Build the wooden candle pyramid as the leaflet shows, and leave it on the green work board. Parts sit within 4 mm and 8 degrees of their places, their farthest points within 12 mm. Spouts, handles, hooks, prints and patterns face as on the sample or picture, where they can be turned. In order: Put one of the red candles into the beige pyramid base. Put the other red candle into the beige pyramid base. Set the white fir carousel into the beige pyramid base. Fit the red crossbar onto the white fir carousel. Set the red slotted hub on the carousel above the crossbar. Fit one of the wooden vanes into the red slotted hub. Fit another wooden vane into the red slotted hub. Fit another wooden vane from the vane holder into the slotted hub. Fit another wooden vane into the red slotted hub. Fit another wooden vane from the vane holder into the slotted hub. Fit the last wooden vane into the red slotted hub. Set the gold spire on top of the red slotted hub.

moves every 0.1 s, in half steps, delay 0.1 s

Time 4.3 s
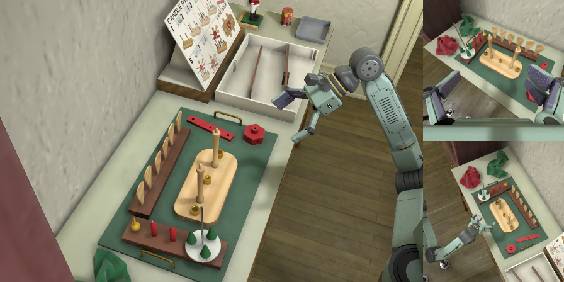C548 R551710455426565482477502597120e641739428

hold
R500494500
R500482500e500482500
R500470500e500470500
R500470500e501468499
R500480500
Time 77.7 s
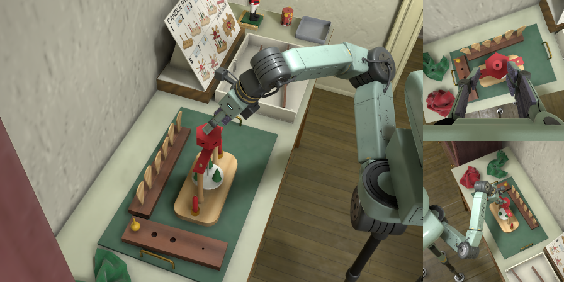C548 R506704449458589519562512578049e605684478

R471490492476528492500e446500498
R468494492478528494500
R461500490478528494500
R459506491479528492500
R455512493480528494500
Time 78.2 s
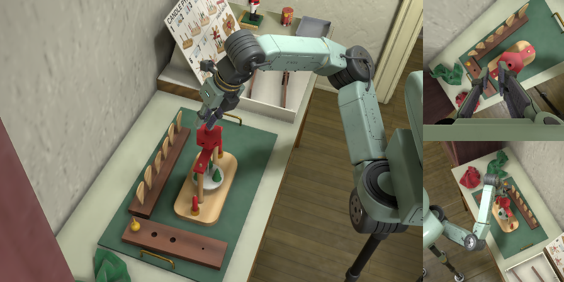C548 R497702446468594508581523555019e590683477

R454518491480530494500
R451526491480530494500
R449530490482528492500
R448538491482528492500
R448544491482528492500
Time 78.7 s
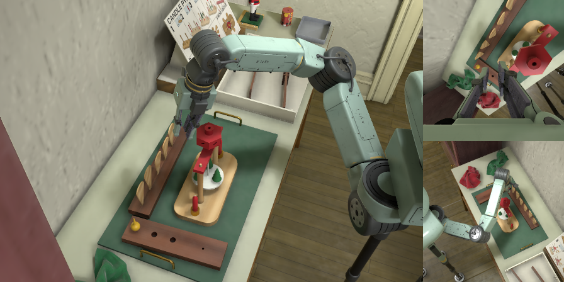C548 R483708443477597497595523523019e575683473

R448552491481528491500
R447556490479528489500
R448562491479528489500
R448570491479528489500
R451574491481526488500
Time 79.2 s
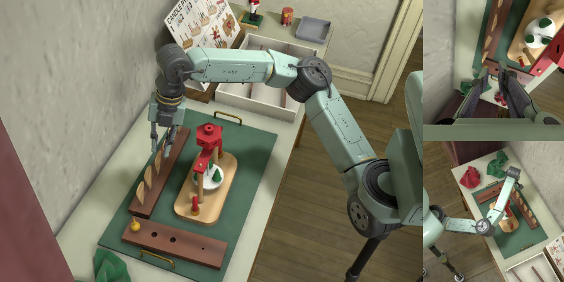C548 R469724441485597483599514493019e561691471

R455576490481524488500
R461570490481522491500
R471558492485518492500
R480542494489512494500
R489524497493508498500
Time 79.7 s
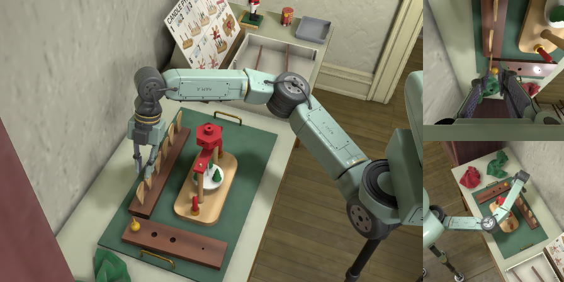C548 R459741439490595470596502473019e553701469

R494512500
hold
hold
hold
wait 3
R500506497
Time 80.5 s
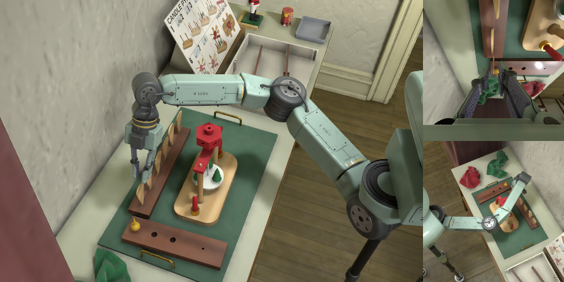C548 R457744438489594467595500469019e552703469

R499516496
R497528491
R496536487
R495538486e493524501
R496536487e493524501
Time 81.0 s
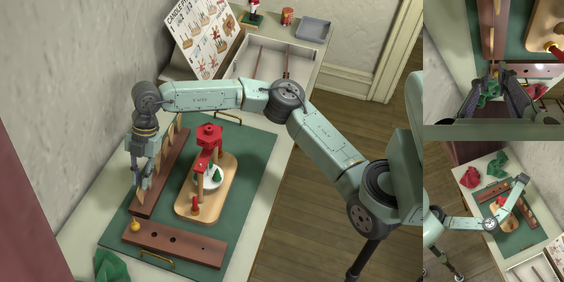C548 R456751436490594467595500469019e551706470

R497528491
R499516496
R499506499
hold
hold
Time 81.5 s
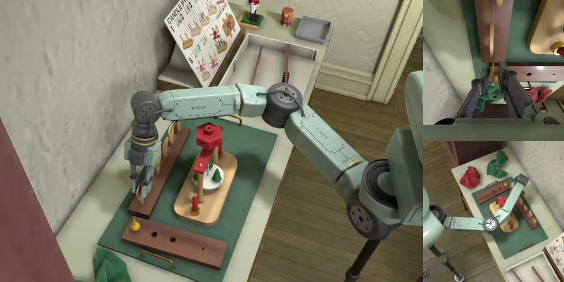C548 R456756434489594467595500470019e551710470

R500500500500502500481
hold
hold
hold
hold
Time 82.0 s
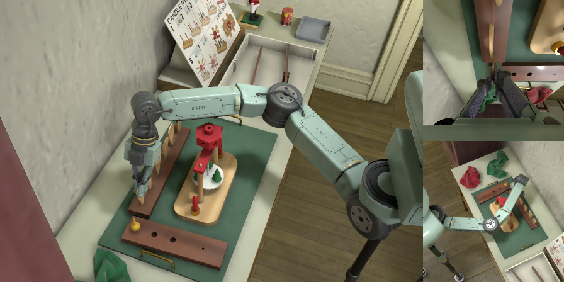C548 R456756434489594467595500469003e551709470

hold
hold
hold
hold
hold
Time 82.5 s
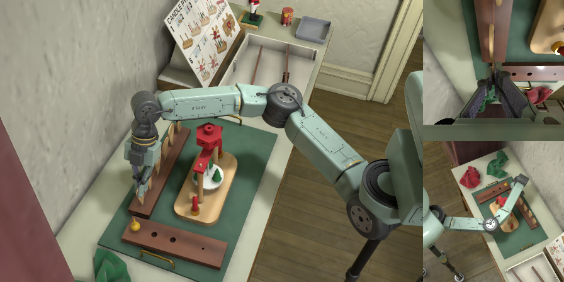C548 R456756434489594467595500469002e551709470

R500494500
R500486500
R500472500
R500458500
R500438500
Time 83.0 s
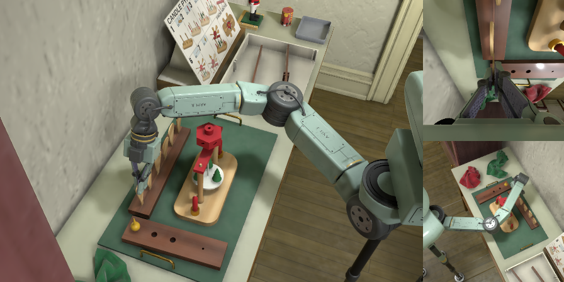C548 R456750434489594467595500469002e550707469

R501422501500498500500
R507416507500496503500
R512416516500492508500
R521428532498486515500
R531442545496482523500
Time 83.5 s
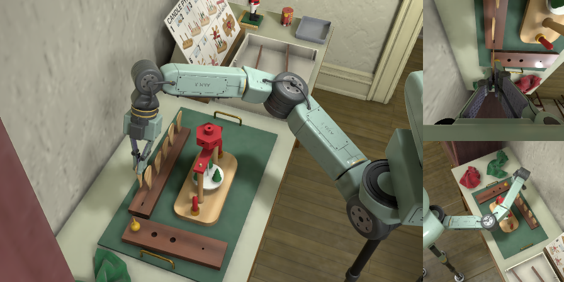C548 R458730437486593467596505473002e551698468

R533458554496478525500
R530466556498476527500
R528470559498476527500
R525474559499476528500
R521482557500478527500
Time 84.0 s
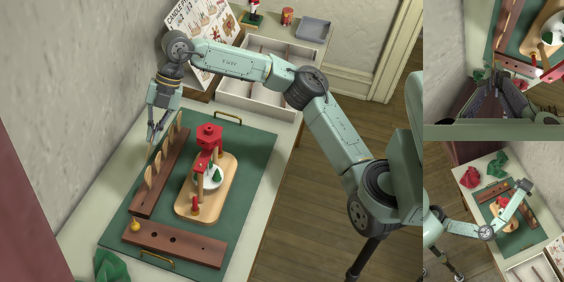C548 R466719452471587460596528493002e566700476

R519486556500478527500
R518488554500478527500
R518490554500478530500
R516496553500478530500
R515498549500478527500
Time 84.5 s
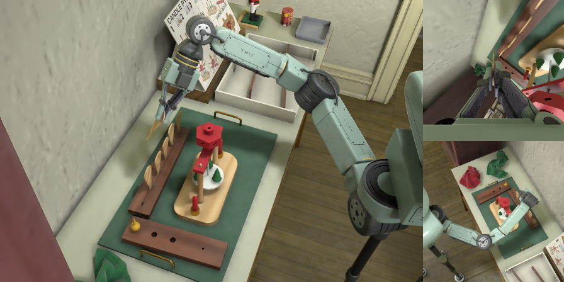C548 R471716467458578453584553513002e576707482

R515500546502476526500
R517502544502476528500
R517504542500476527500
R520504542500476527500
R521506535502476526500
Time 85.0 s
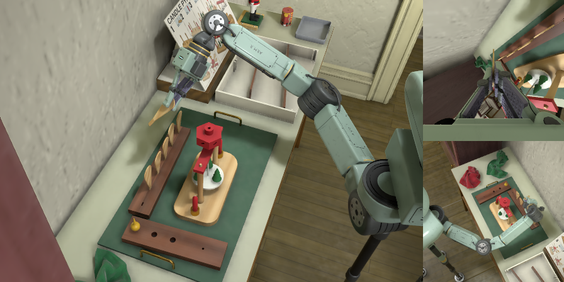C548 R476716480451566443563572530002e580717484

R524506532500476527500
R525504526499476525500
R527506524501476524500
R532506520501474524500
R535506517501474524500
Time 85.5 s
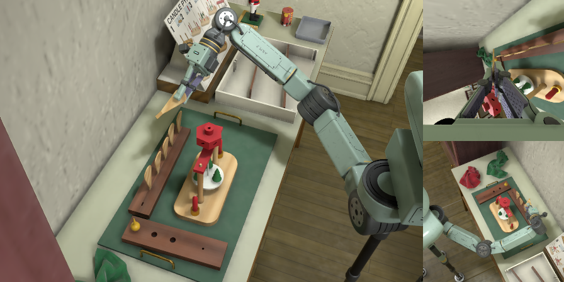C548 R483718487450554432535584542002e581724484

R538506511499472525500
R544506506498472524500
R548504502499472523500
R551502499499472523500
R554500493498470521500e518502502
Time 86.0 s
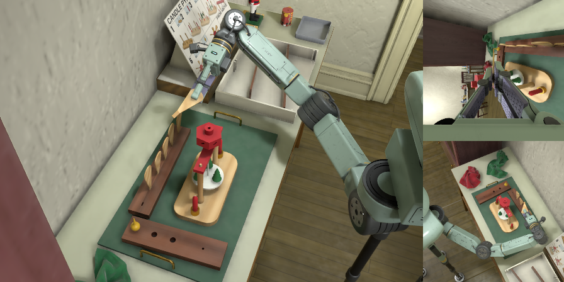C548 R495719490458543420503589546002e582729484

R557500488499470520500e530494505
R561496484499470520500e538490506
R562496481498472518500e535498506
R559496481498474515500e539490504
R553496481498478513500e544478506
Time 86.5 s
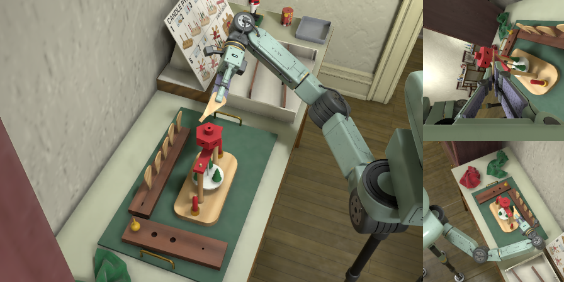C548 R511719486474535410474587542002e590729486

R540494484500484508500e532474505
R523498490500490506500e520478504
R510500496500494503500e507486502
Re500498500
R500500500
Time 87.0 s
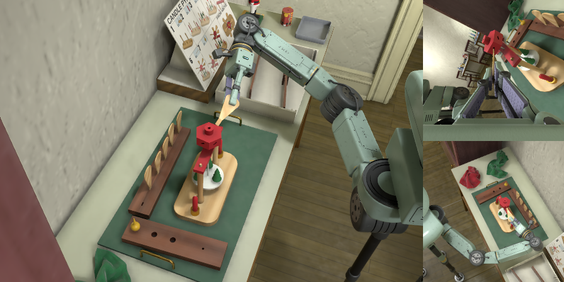C548 R519718483482533407464585538002e598724486

hold
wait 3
R499502499
R496502496499500501500
R495502494
R496502493
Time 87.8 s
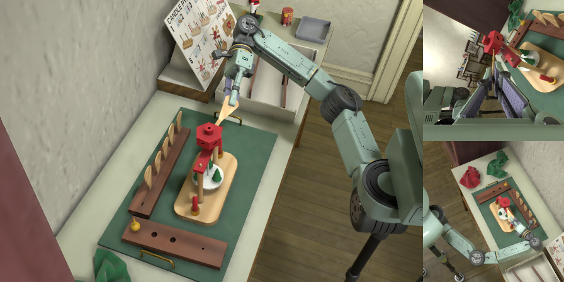C548 R518718482481533407464585537002e598725486

R495502491
R495502491
R493502490
R493502487
R492504486
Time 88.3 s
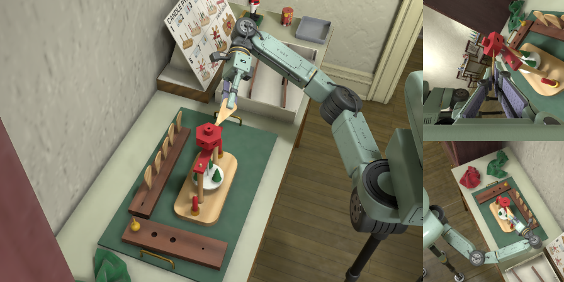C548 R517719480481533407464585537002e598726486

R491504484
R492504486
R493504490
hold
hold
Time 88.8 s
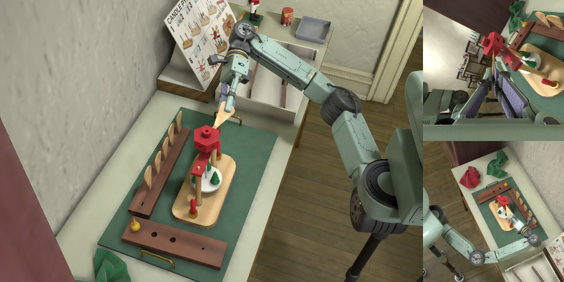C548 R515719477481532407463585537002e598727486

hold
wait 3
R493500498503494497500
R492498500504492496500
R500502494500504500500
R510508490494518505500
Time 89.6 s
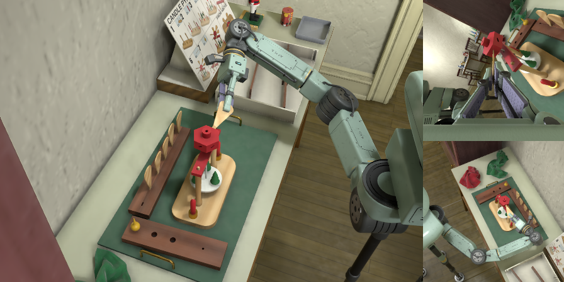C548 R514719477485533407463585537002e595726486

R503504497499504501500
R489496502506486495500
R493500498503496497500
R507506493496514504500e544518500
R503502497499504501500e513498502
